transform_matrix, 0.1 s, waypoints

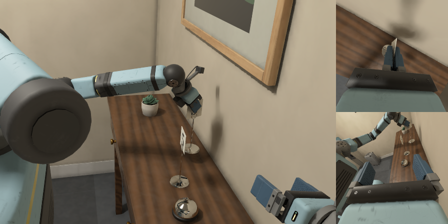R 562 -26 345, -15 99 -7, 95 12 -28, 94. L 605 577 233, 58 20 -79, 32 -95 -1, 4. Camera 208 -455 740, 25 86 -44, 97 -25 5
right matrix: 0.272 0.950 -0.150 0.562 0.110 0.124 0.986 -0.026 0.956 -0.285 -0.070 0.345; gripper: 0.094
left matrix: 0.750 0.323 0.577 0.605 0.251 -0.946 0.203 0.577 0.612 -0.007 -0.791 0.233; gripper: 0.004

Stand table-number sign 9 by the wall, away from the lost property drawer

right matrix: 0.272 0.951 -0.150 0.562 0.109 0.124 0.986 -0.027 0.956 -0.285 -0.070 0.345
left matrix: 0.780 0.153 0.606 0.629 0.118 -0.988 0.098 0.523 0.614 -0.005 -0.789 0.219; gripper: 0.000
